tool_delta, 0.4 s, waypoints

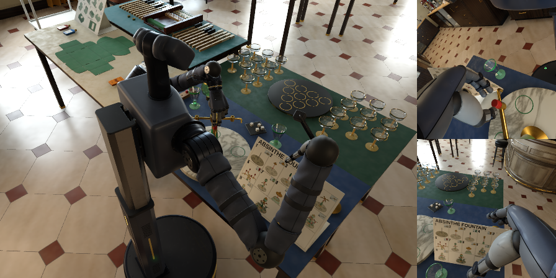R 300 672 635, -28 87 42, 84 0 55, 96, tips 15 -12 123, 21 106 124, 4 106 125, -13 107 122, -28 104 102. L 43 882 1021, 1 100 -2, -24 2 97, 26, tips 15 -26 125, 24 -68 126, 7 -68 126, -10 -41 62, -22 -40 56. Base. Camera 1193, 1 70 72, 100 -2 0

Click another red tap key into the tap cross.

R501501500500500500500t500500500i500500500m500500500r500500500l500500500 L501502498500500500502t500502500i499498500m500498500r500499503l500500504 B500500501
